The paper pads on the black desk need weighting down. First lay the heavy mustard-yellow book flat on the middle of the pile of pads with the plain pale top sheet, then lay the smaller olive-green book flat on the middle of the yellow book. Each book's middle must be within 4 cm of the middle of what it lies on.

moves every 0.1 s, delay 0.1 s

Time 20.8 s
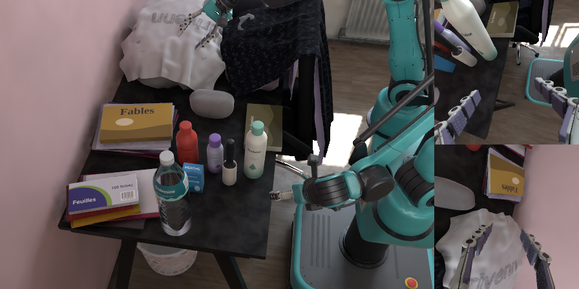C551 R479725548435575493425436515065e618656512 L554766424483585550597506523113e642650415

R510472532500506501500 L518508556484502503500
R505483520 L513507557485502506500
R502491508 L510506558487502508500
R501496502 L506504560488503509500
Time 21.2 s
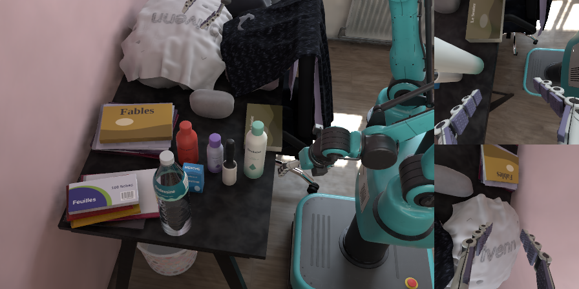C551 R483714561434575498426436521065e620655514 L562770447481594528597515517110e654652405

L501503561489504511500
L496501563490505512500
R501499499 L492500564491506514500
L487499564493507515500
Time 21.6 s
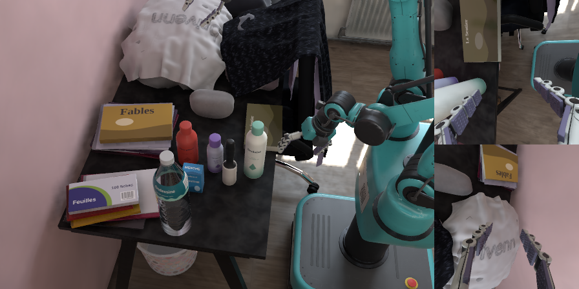C551 R483714561434575498427435521065e620655514 L562771466470594516595528510110e643651405

L483499562494508516497
R501498499 L479499559495509515500
L477499554496510515500
L478503545497507511500
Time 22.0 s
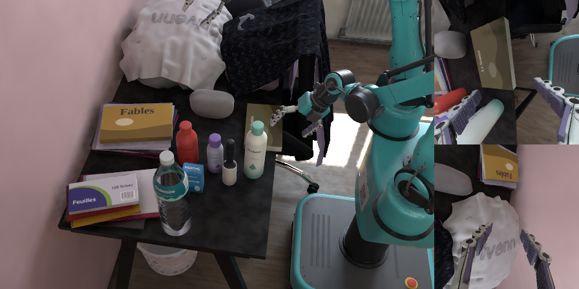C551 R483714561434575498427435521065e621655514 L556772489454588511588547498110e628650420

L481507534499504505500
L488507519
L495504508
hold
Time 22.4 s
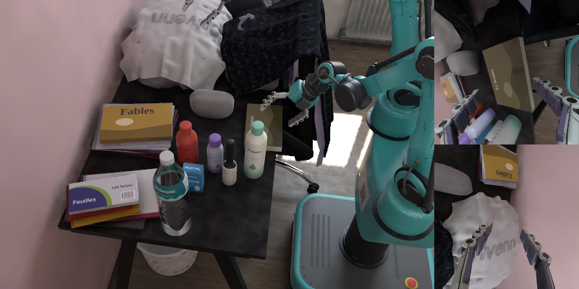C551 R483714561434575498427435521065e621655514 L549774503447584511583554491107e621653433

hold
hold
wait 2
L500498498
R501498497 L500498497
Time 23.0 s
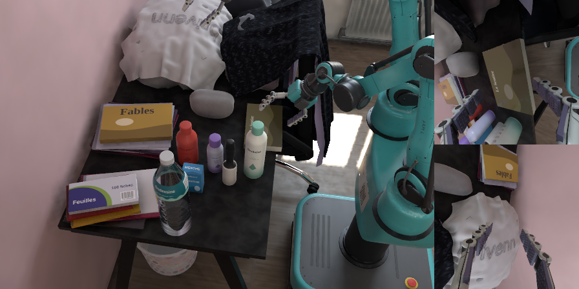C551 R483714561434575498427435521065e621655514 L548774503447584512583554491107e620653434

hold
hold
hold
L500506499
